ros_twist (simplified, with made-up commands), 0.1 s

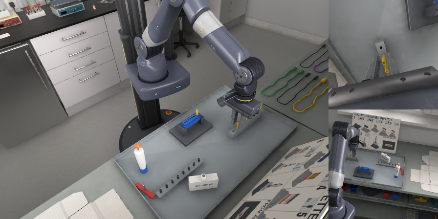R 570 138 67, 0 0 -100, -97 -26 0, 20. Base. Camera 990 -292 669, -69 25 -68, 41 91 -8

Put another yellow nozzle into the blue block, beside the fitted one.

twist: {linear: {x: 0.000, y: 0.000, z: 0.000}, angular: {x: -0.02, y: 0.03, z: 0.00}}
gripper: {position: 0.007}
cmd_vel: {linear: {x: 0.000, y: 0.000}, angular: {z: 0.00}}
